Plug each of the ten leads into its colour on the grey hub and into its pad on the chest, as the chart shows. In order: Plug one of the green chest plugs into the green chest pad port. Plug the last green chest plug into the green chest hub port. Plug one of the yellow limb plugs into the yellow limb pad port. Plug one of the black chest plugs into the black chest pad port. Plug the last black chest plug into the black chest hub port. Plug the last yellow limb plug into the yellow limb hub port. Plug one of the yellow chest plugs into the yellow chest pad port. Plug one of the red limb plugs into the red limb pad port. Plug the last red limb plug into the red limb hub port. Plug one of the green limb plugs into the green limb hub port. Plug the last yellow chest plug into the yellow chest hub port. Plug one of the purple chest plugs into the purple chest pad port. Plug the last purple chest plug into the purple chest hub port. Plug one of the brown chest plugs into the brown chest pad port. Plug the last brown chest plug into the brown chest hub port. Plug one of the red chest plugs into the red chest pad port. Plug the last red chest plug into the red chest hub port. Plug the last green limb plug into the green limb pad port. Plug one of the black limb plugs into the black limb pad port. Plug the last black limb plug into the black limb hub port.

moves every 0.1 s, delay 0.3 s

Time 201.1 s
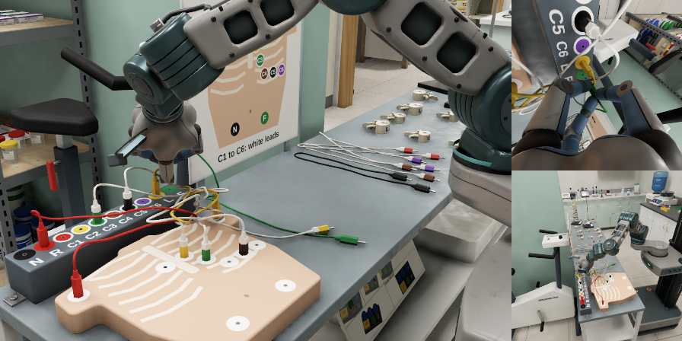C522 R462585472488574566491433574101t500474662i510500653m500594657r490500653e527505419

R500506500
R500505500
hold
hold
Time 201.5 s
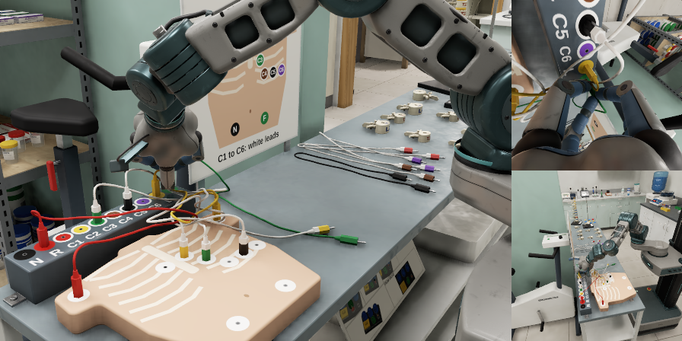C522 R462588472488575565491434574101t500474662i510500653m500594657r490500653e527506419

hold
R500503501494500499500
R500503502488499498500
R500503504481499497500
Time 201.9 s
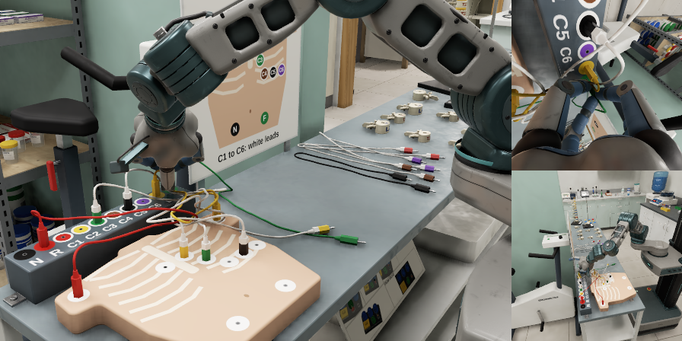C522 R462588472488575565491434574101t500474662i510500653m500594657r490500653e527506419

R500503503477499497500
R499502503478499497500
R500502502481499498500
R500505502488500498500
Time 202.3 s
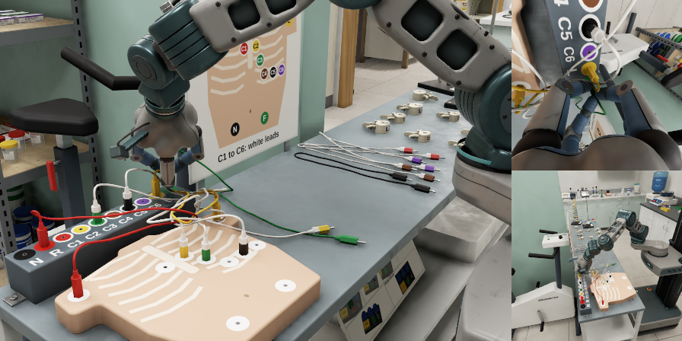C522 R462589473491588546489453588100t500475661i510500653m500594657r490500653e530503427

R500509502494500499500e501509510
R500513501
R501516501
R501516500r507500496
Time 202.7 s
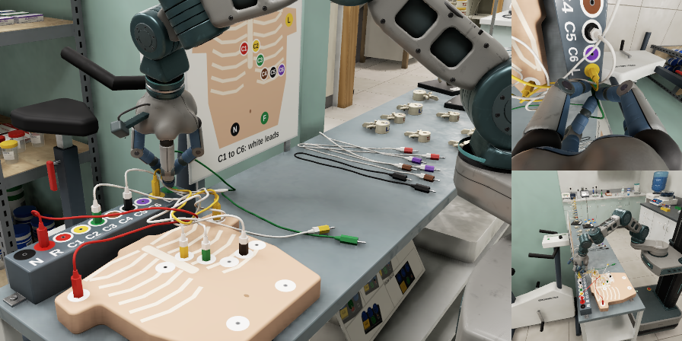C522 R462589473493595530487470594100t500475661i510500653m500594657r490500653e531505433

R500511499
R501505499i494500497
R501500498
R501500498
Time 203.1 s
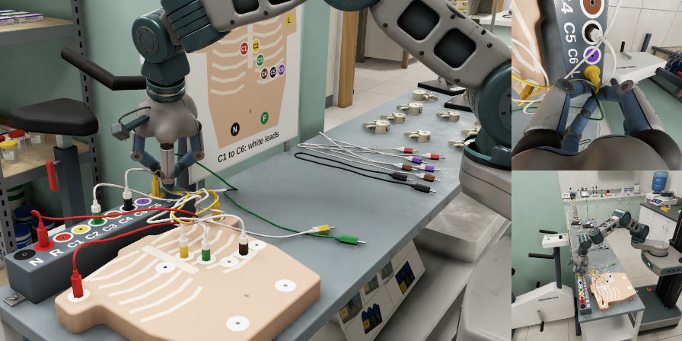C522 R462591473492595529488470595100t500475661i510500652m500594657r490500652e531506434

Ri493500496
hold
hold
Rt500491498i506500500r494500500
hold
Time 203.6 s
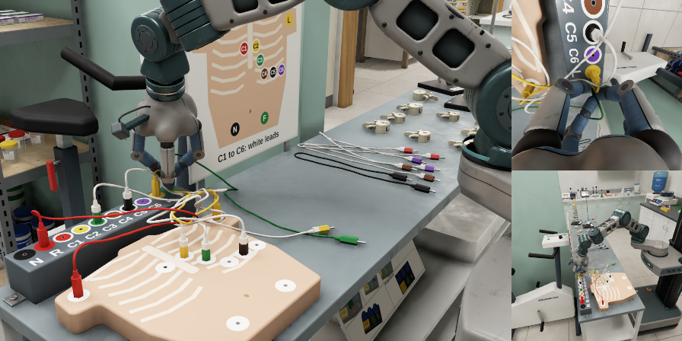C522 R462590473493596529487471595100t500475661i511500653m500594657r490500652e531505434

R500500499t500492498i506500500r494500500
Rt500490497i507500500r492500501
R500500500t500488498i504500502r495500503
Rt500486499i499500502r500500502
Ri495500501r504500501
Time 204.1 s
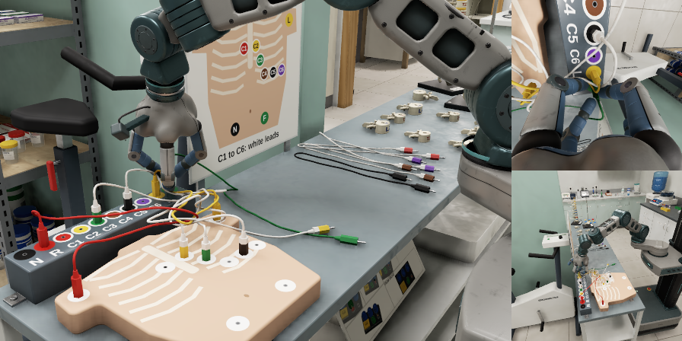C522 R462590472493596529487471595109t500466658i517500653m500594657r484500653e531505434

Ri496500501r503500501
Ri499500502r501500502
Ri501500503r499500503
Ri502500502r498500502
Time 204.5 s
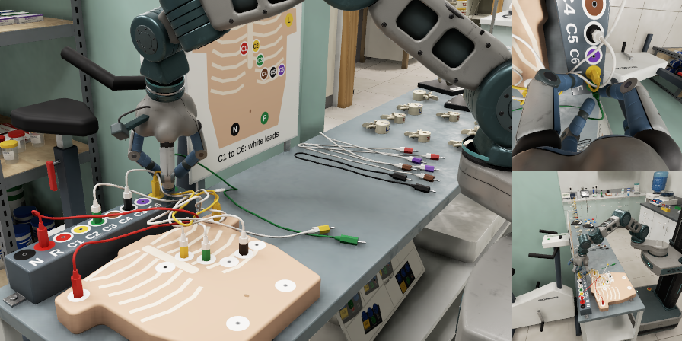C522 R462590472493596529487471595120t500455657i516500654m500594657r484500655e531505434

hold
Ri501500501m500509496
Rm500515492
Rm500515492
Rm500514491
Rm500513491
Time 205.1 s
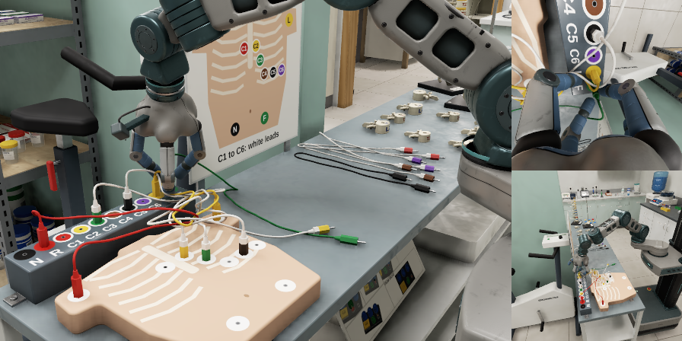C522 R462590473493596529487471595124t500454657i518500657m500598656r482500657e531505434

hold
hold
hold
hold
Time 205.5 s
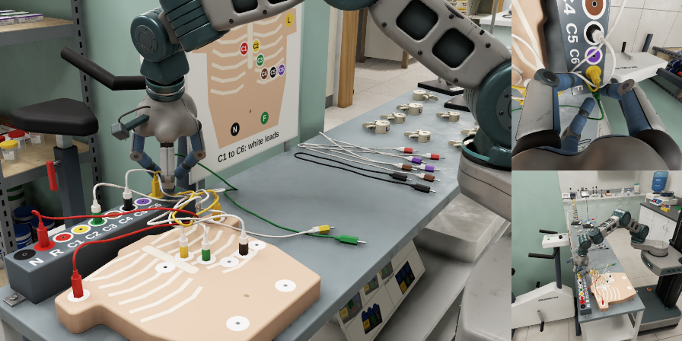C522 R462590473493596529487471595141t500454657i518500658m500615645r482500657e531505434

hold
R500498501500500498500
R499496501500500497500
R499497500
hold
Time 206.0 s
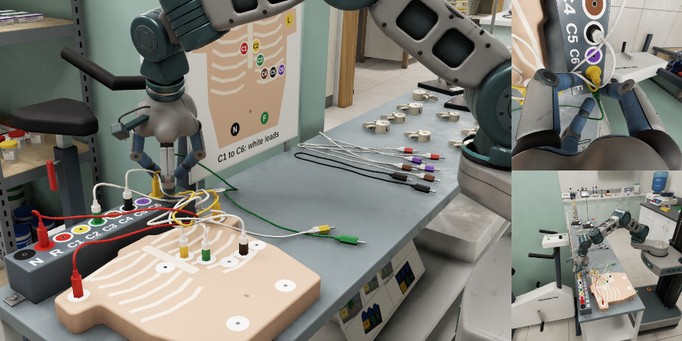C522 R462590473493596529487471595145t500454657i518500658m500618642r482500657e530505434

hold
hold
Ri493500500r506500500
Ri486500493r514500493
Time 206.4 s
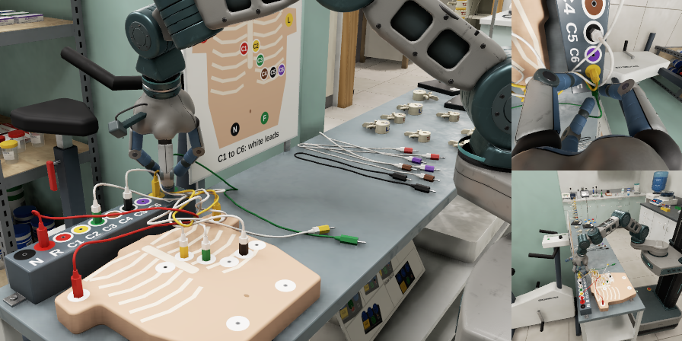C522 R462589473495596529486471595146t500453657i518500658m500618642r482500657e529506433

Ri486500493r514500493
Ri486500492r514500492
R500499500i487500492r513500492
Ri487500492r513500492
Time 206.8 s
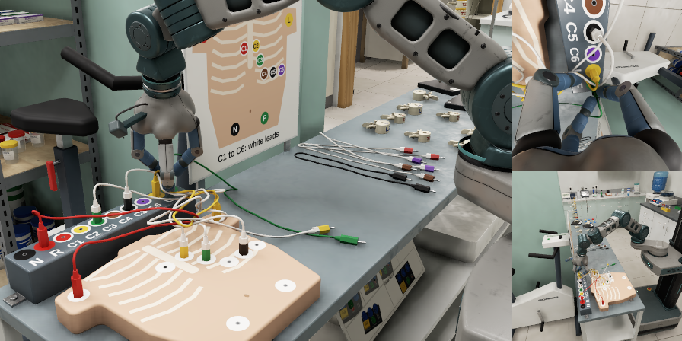C522 R462589473495596529486471595146t500453657i511500655m500618642r490500655e529506433

hold
Ri487500492
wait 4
R500498499
hold
hold
R500502500
R500507500
R500510501
R500513501500500499500
R500513500
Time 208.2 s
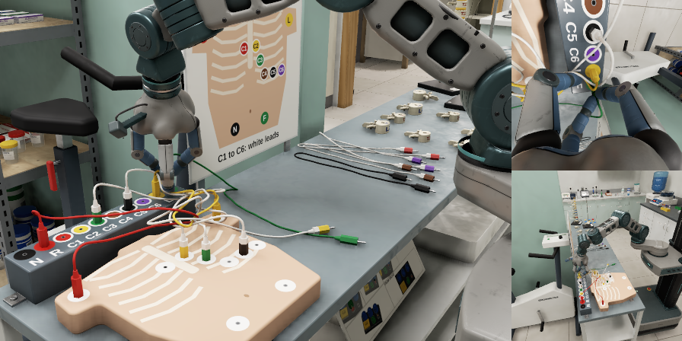C522 R462590473495596529486471595146t500453657i510500655m500618642r490500654e529506433

Ri491500495r510500495
R501506499
R501500498
R501500498
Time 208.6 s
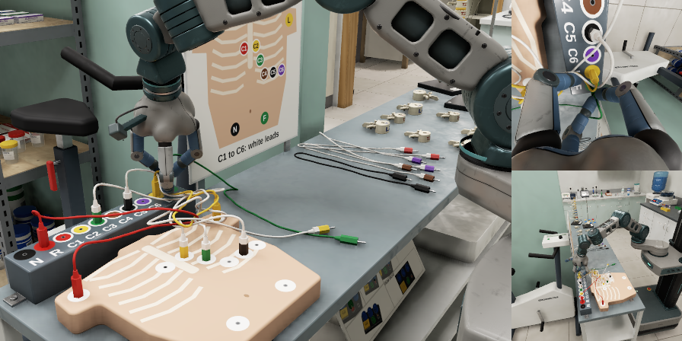C522 R462590473495595529487470595146t500453657i509500653m500618642r490500653e529506433

hold
hold
R500501499i506500500r494500500
hold
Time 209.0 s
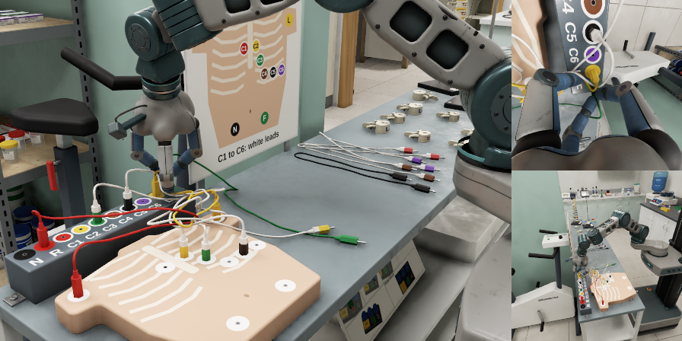C522 R462590473496596529486471595146t500453657i510500654m500618642r490500654e529506433

Ri506500500r494500500
Ri506500500r494500500
Ri504500502r496500502
Rr498500503
Ri499500502r501500502
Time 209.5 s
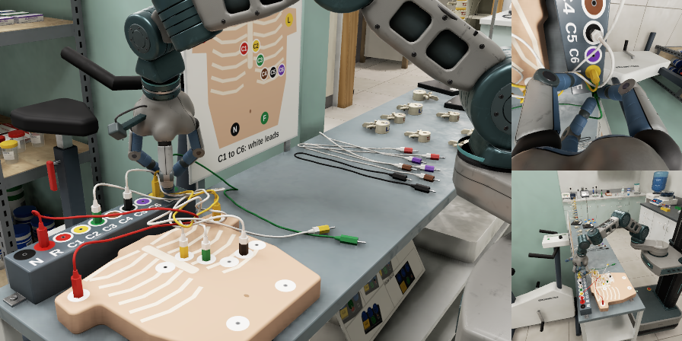C522 R462590473496596529486471595146t500453657i516500654m500618642r485500654e529506433

Ri499500502r501500502
hold
hold
hold
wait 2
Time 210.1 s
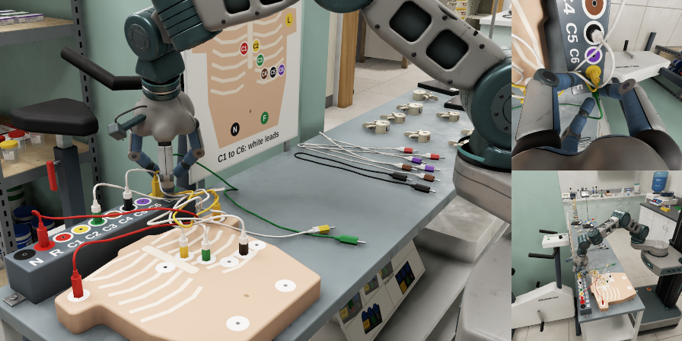C522 R462590473496596529486471595146t500453657i518500657m500618642r482500657e529506433

hold
R500501500
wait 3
R500487500
R500472499
R500461499
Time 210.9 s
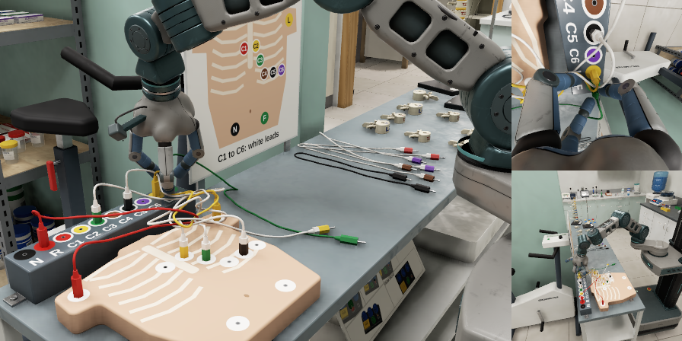C522 R462590473496596529486471595146t500453657i518500657m500618642r482500657e529506433

R501458497
R502466483
R505477468500499500500
R513489468499491499500
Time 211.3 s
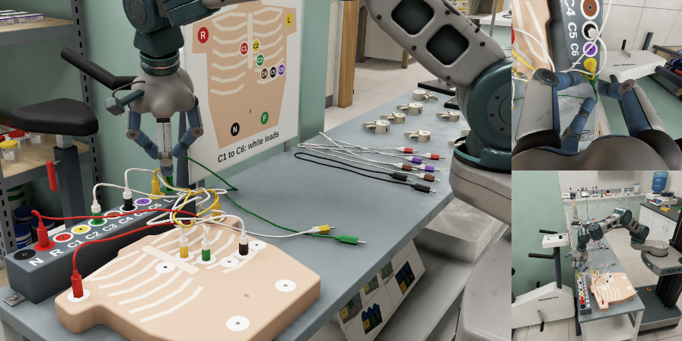C522 R462576472495596529486471595147t500453657i518500657m500618642r482500657e530501431

R523496479498482499500
R531500489497476499500
R533500492497473499500
R534501493496472498500
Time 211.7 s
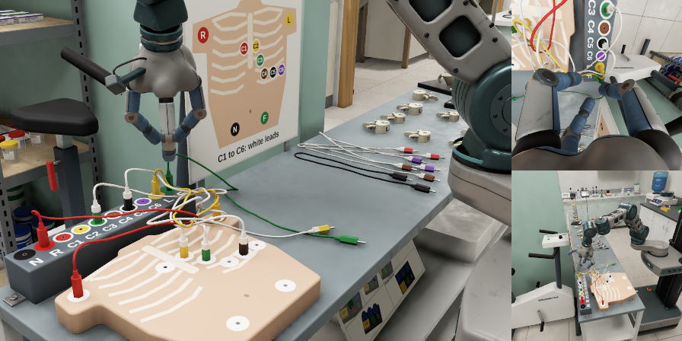C522 R467570460492596527474472592147t500453657i518500657m500618642r482500657e539493427

R534500493496473497500
R534500494497473497500
R533500494497473498500e537493506
R533500494497473497500e536495505
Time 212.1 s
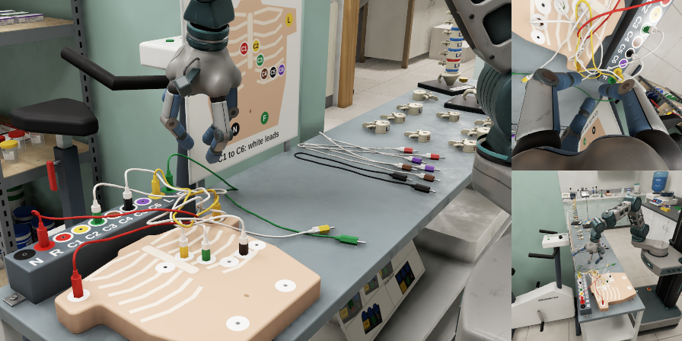C522 R481570457486597519439476576147t500453657i518500657m500618642r482500657e558486431

R534500495497473497500
R533500495497473496500
R532500496498473496500
R532500499499473496500
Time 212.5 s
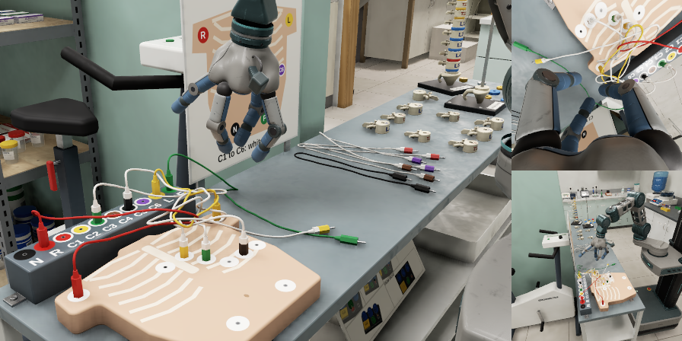C522 R496570455484598509413481546147t500452657i518500657m500618642r482500657e573483433

R533500501499473497500
R532500504499473497500
R531502506499473496500
R526507507500476496500
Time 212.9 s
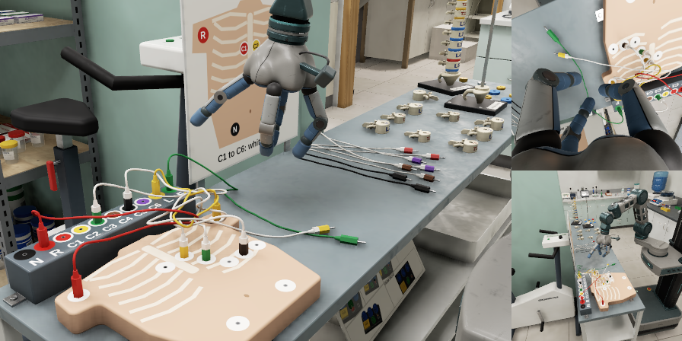C522 R510570454486599502401486509147t500453657i518500657m500618642r482500657e584481433

R521513506500480497500
R514522504500488498500
R508531502
R503535501
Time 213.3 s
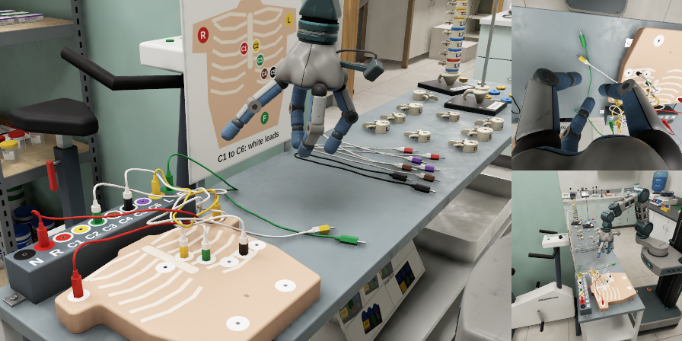C522 R521573456491600497404490474147t500453657i518500657m500618642r482500657e589480434

R501535500
R501533500
R500528500
R500516500
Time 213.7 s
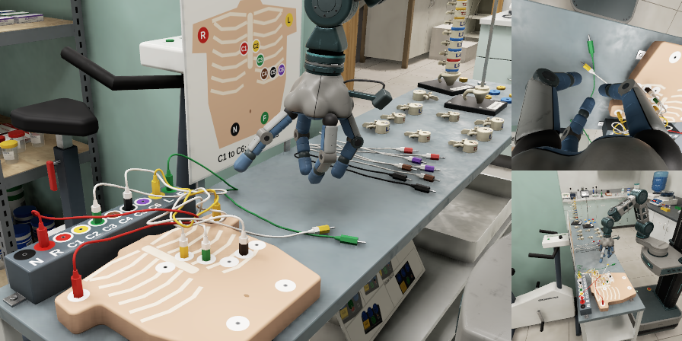C522 R523585457492600497405491470147t500452657i518500657m500618642r482500657e586482436

R500506500
R500500500
hold
hold
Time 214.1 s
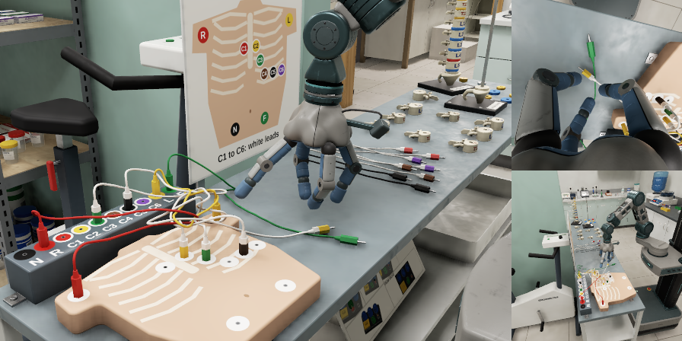C522 R523594457492600497405491470147t500452657i518500657m500618642r482500657e581485438

hold
Rm500486510
Rm500482511
Rm500482511
Rm500481510
Rm500480508
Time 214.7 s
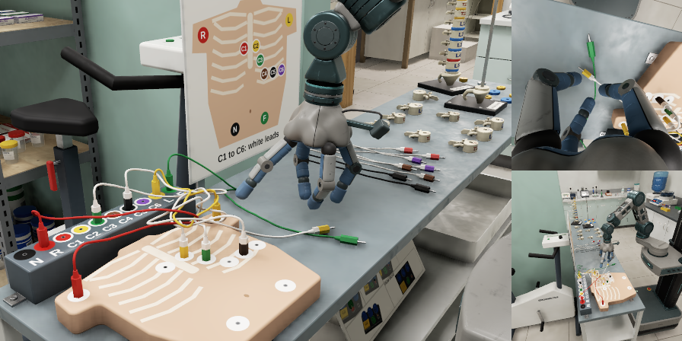C522 R523594457492600497405491470138t500452657i518500657m500609649r482500657e581485438

Rm500480507
Rm500480506
Rm500479504
Rm500482503
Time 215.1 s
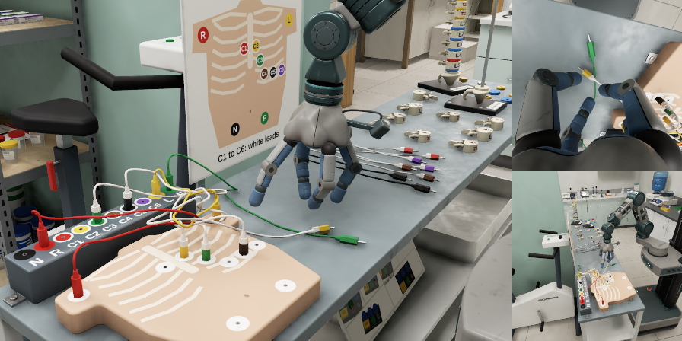C522 R523594457492600497405491470115t500452657i518500657m500587660r482500657e581485438

Rm500486501
Rm500489500
Rm500491499
Rm500492499
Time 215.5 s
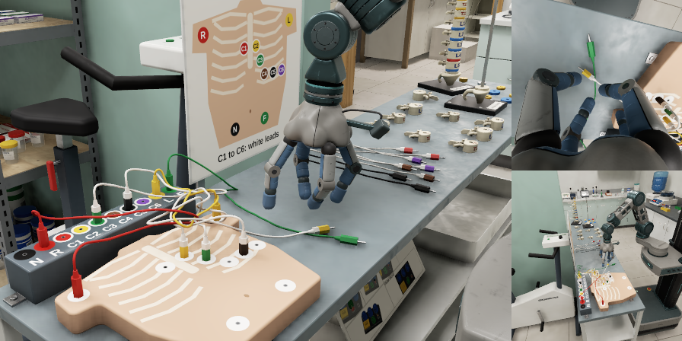C522 R523594457492600497405491470094t500452657i518500657m500566664r482500657e581485438

Rm500492499
Rm500492498
Rm500493498
Rm500494498
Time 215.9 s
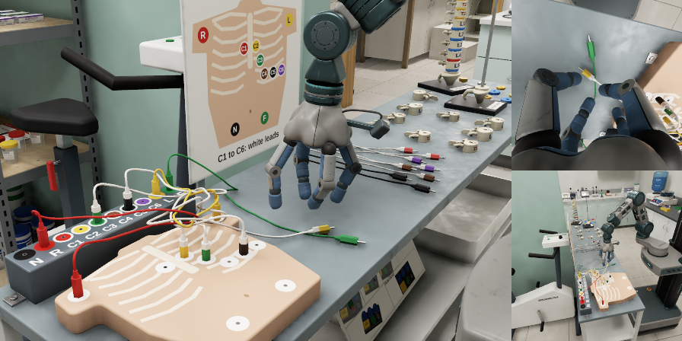C522 R523594457492600497405491470084t500452657i518500657m500556663r482500657e581485438

R500501500
R500510500500499500500m500496498
R501519499501498500500m500496498
R501524499501498500500m500496498
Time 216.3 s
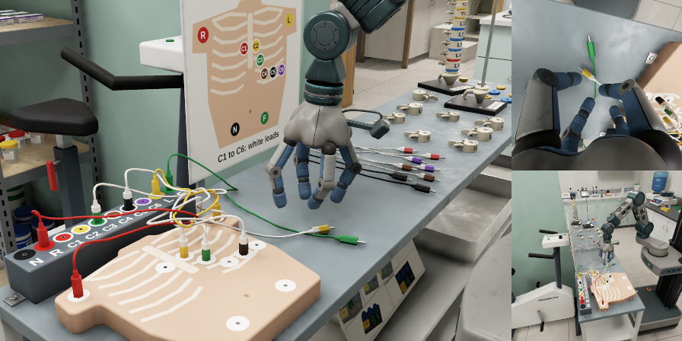C522 R523594457492600497405491470076t500452657i518500657m500548661r482500657e581485438

R501523499500498500500m500496498e490511505
R501518500
R501511500500499500500m500498499
R500507500
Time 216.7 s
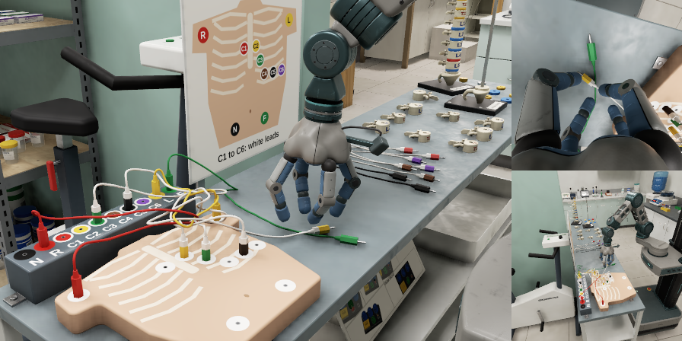C522 R523603457492600497406492467072t500452657i518500657m500543658r482500657e576488440

R500507500m500499500
hold
R500502500t500501500
Rt500501501
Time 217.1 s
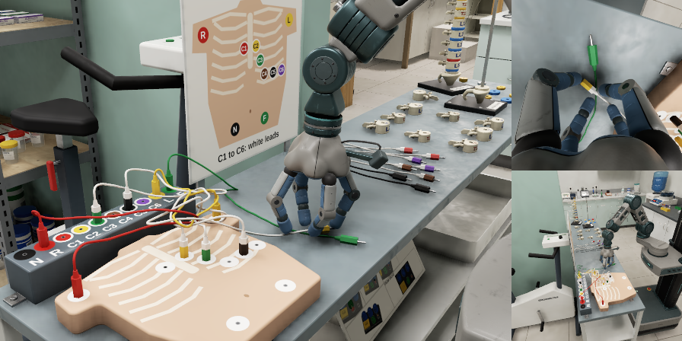C522 R524607457492600497406492467070t500452657i518500657m500541657r482500657e574490441

hold
hold
hold
R499501500i495500500r505500500
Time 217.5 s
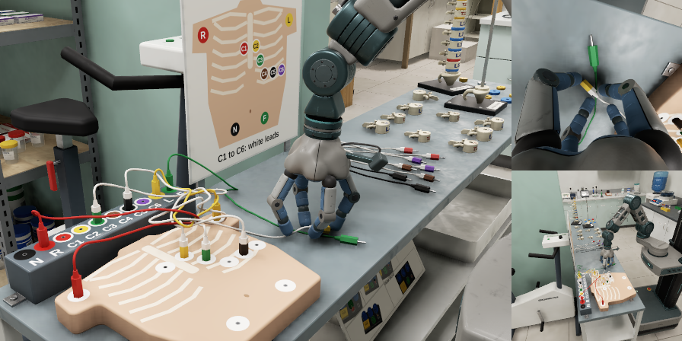C522 R524608457493600497406492467068t500453658i518500657m500540657r482500657e574490441

Rt500500499i489500494r511500494
Ri489500495r511500495
Rt500500498i489500494r511500494
Rt500499499i489500494r511500494
hold
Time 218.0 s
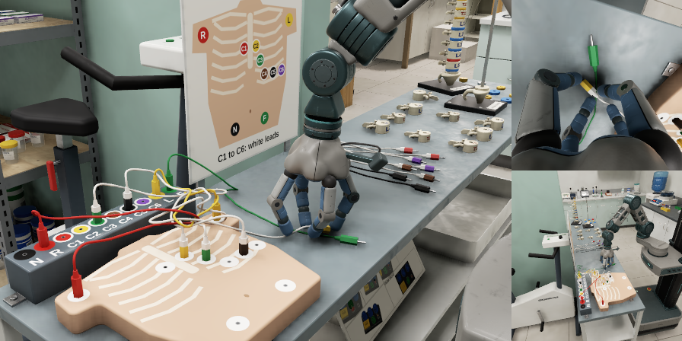C522 R524608457493600497406492467068t500453658i512500655m500540657r489500655e574490441

Rt500499501
Rt500500502
Rt500500503
Rt500501503
hold
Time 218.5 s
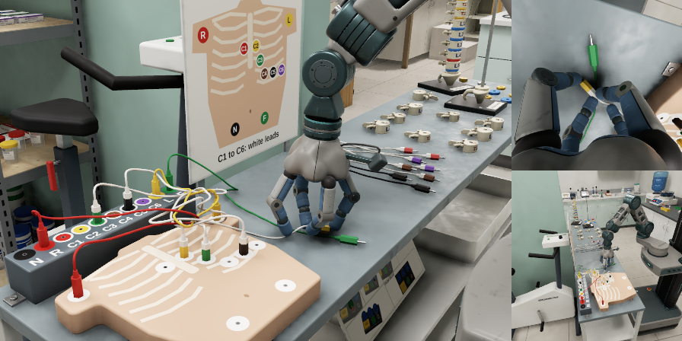C522 R524608457493600497406492467069t500452657i510500655m500540657r490500654e574490441

hold
R500490500t500500496
R500478500t500497495
R500471500t500499495
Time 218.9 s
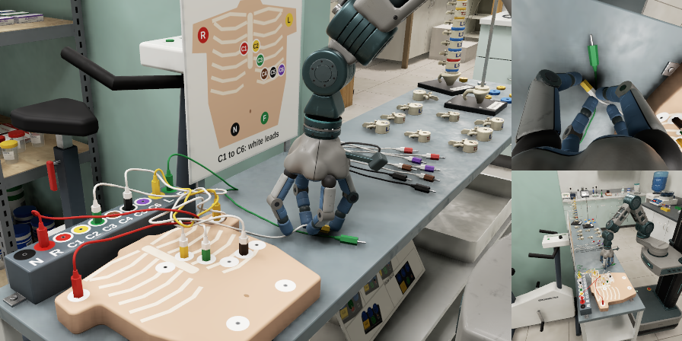C522 R524608457493600497406492467068t500453660i510500655m500540657r490500654e574490441

R500472500t500499500
R499482500t500501502
hold
hold
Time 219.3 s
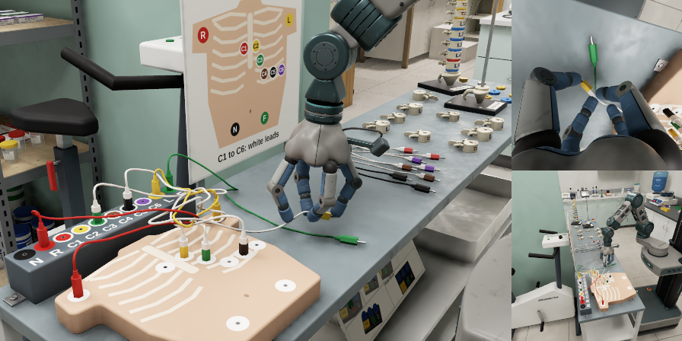C522 R524598457492600497406492467070t500452655i510500655m500540657r490500654e580486438

hold
Rt500510500
Rt500510503
Rt500509503
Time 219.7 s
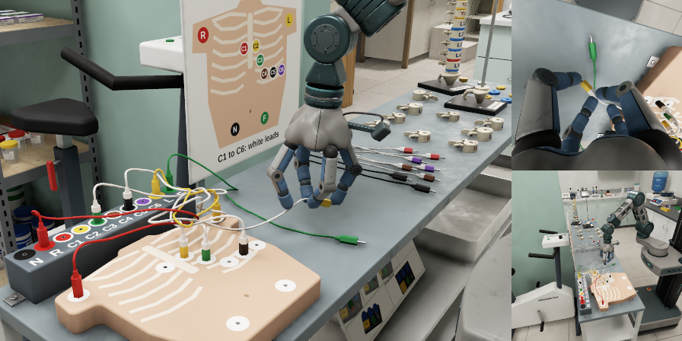C522 R524595457492600497406492467069t500452657i510500655m500540658r490500654e581485438

Rt500508503
Rt500508503
Rt500509502
Rt500511500
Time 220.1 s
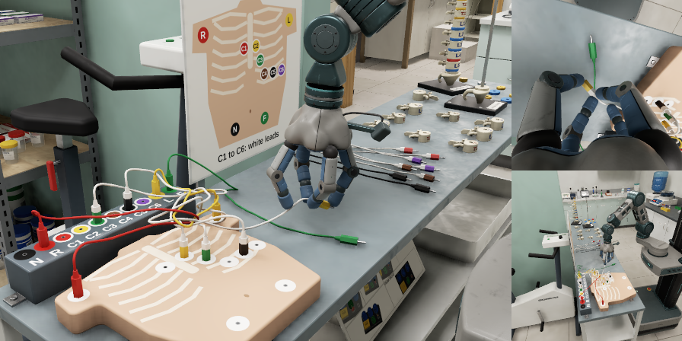C522 R524595457492600497406492467061t500460660i510500655m500540658r490500654e581485438

hold
hold
hold
R492488498499501503500
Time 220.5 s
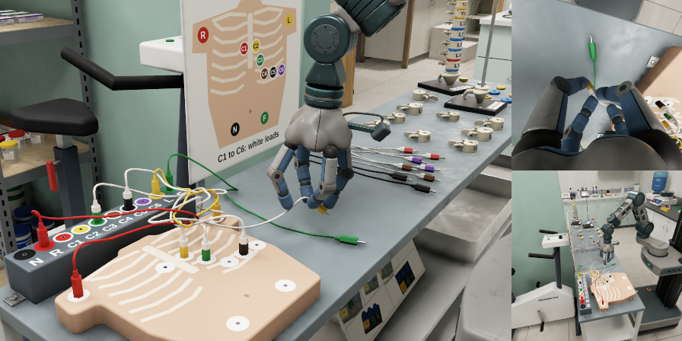C522 R524596457492600497406492467051t500470662i510500655m500540658r490500654e581485438

R483476496498503506500
R474466494498504508500
R466463492497504510500
R460465490496504511500
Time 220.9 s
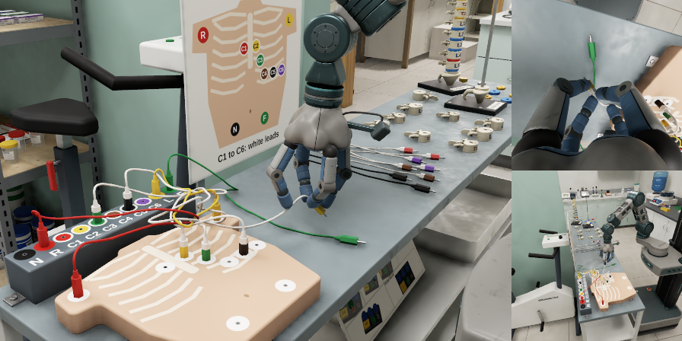C522 R521592456489599496406489468049t500472662i510500655m500540658r490500654e582484437

R457469490496504512500
R454474489497504512500
R452479489497505512500
R450485488497505512500
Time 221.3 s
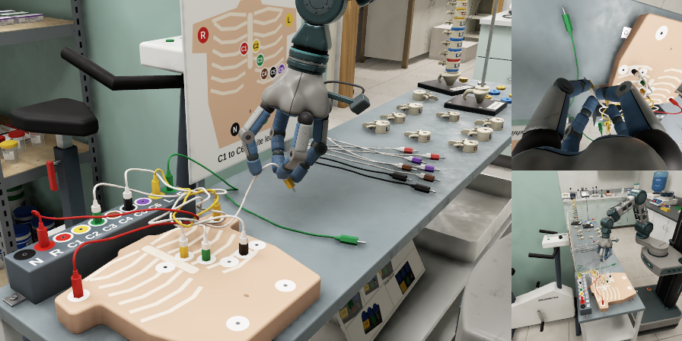C522 R506577452475597493407474475049t500472662i510500655m500541658r490500654e583482436

R448490488497504513500
R447493487498504513500
R447495487498504512500e475511500
R448496488499504512500
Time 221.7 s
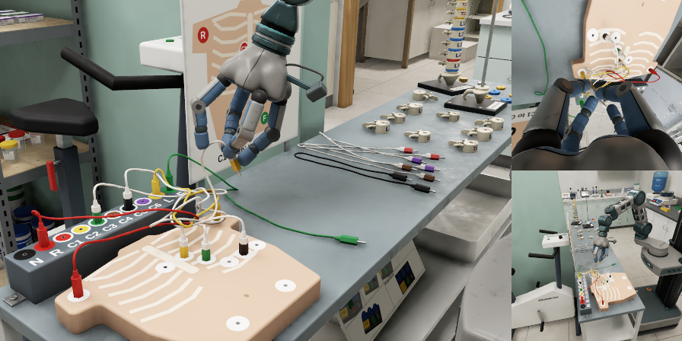C522 R485569447459591491411458482049t500472662i510500655m500541658r490500654e575484436

R448496488499505512500
R447496487499505512500
R447497488499504512500
R451500489499504511500
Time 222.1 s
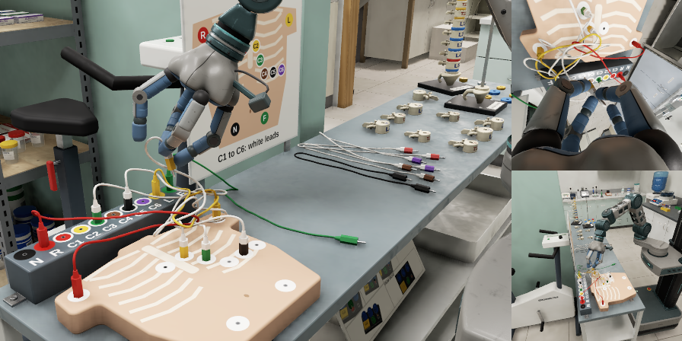C522 R462567441443582491419443489049t500472662i510500655m500541658r490500654e564488435

R457505491500504510500
R472515493500503507500
R488523498
R497523504
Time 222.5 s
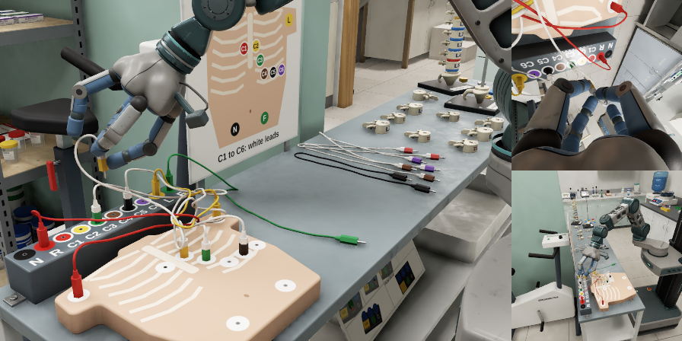C522 R441566436431572493428431495049t500472662i510500655m500541658r490500654e551493433

R499518506
R500510504
R501504502
hold
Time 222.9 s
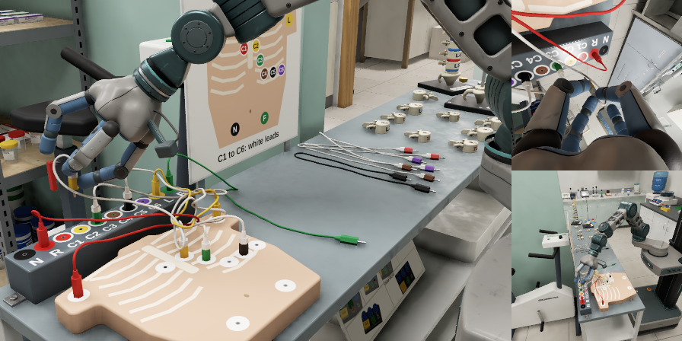C522 R435574435428569494431428497049t500472662i510500654m500541658r490500654e546497433

hold
hold
R500506500500500499500
R500513500
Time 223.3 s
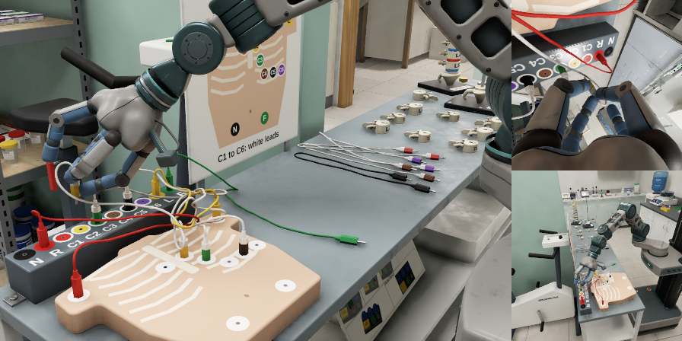C522 R435576436428569495431427497049t500472662i510500655m500541658r490500654e546497433

R499516500500500499500
R500515500500500498500
R500514500
R500513500e497508501
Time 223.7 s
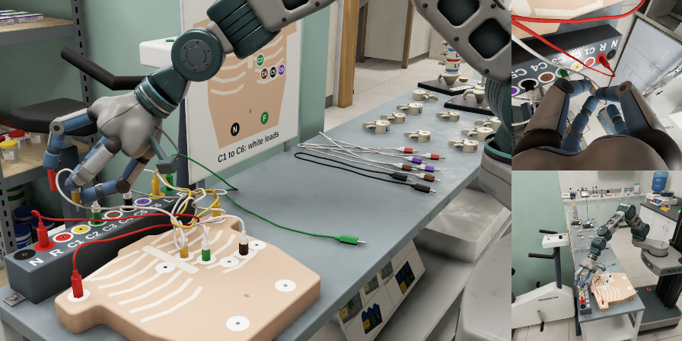C522 R435580436429570495430428497049t500472662i510500655m500541658r490500654e544499433

R500511500e498508501
R501508500
R500507500
R500507500
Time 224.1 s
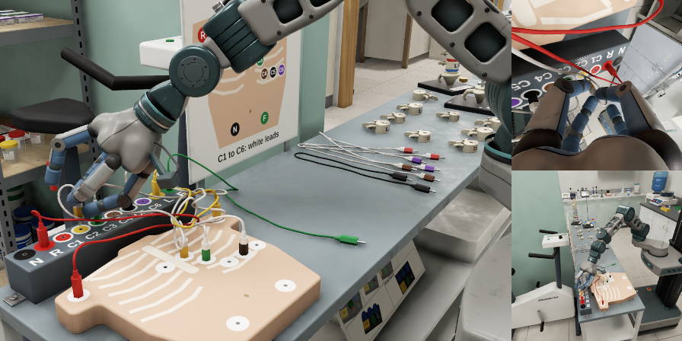C522 R435586436430571495429429497049t500472662i510500654m500541658r490500654e542502434

hold
hold
hold
R499503498500499493500
